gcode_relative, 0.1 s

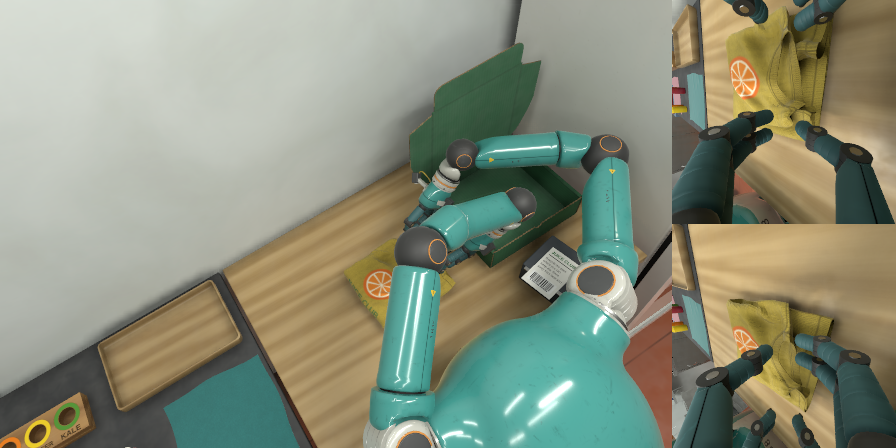R 497 -102 76, -1 62 -79, 12 -78 -62, 24, tips 0 -21 145, 12 20 147, -12 20 147. L 379 -109 73, 22 61 -76, -2 -77 -63, 24, tips 0 21 145, 12 -20 147, -12 -20 147. Base. Camera -66 297 1189, 52 -19 -83, -54 -83 -15

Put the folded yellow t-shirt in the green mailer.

T1 G91 G1 X-0.1 Y-3.3 Z6.9 A-3.3 B0.3 C-0.2 S24.0
T2 G91 G1 X0.8 Y-2.4 Z7.8 A-3.2 B-0.6 C0.5 S24.1
